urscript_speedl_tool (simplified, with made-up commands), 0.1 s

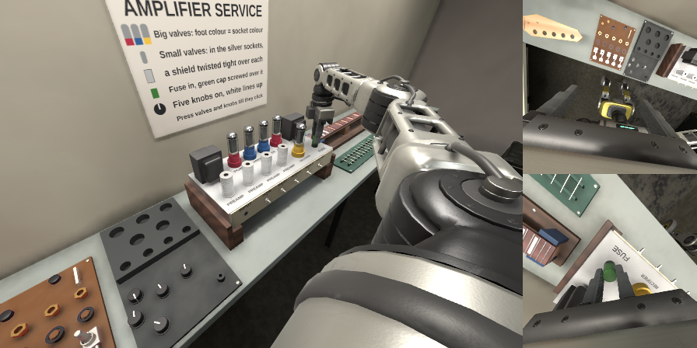R 196 340 649, 1 100 -1, 11 -1 -99, 22. L -351 -80 22, 0 100 0, 67 0 74, 110. Base. Head -48 38. Camera 498, 0 61 79, 100 0 0

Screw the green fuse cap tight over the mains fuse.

right: speedl(in_tool([0.000, 0.000, 0.000, 0.02, -0.01, 2.02]), a=5)
right: rq_move(213)
left: speedl(in_tool([0.000, 0.000, 0.000, 0.00, 0.00, 0.00]), a=5)
left: rq_move(0)
set_base([0.000, 0.000, 0.00])
set_head([0.00, 0.00])
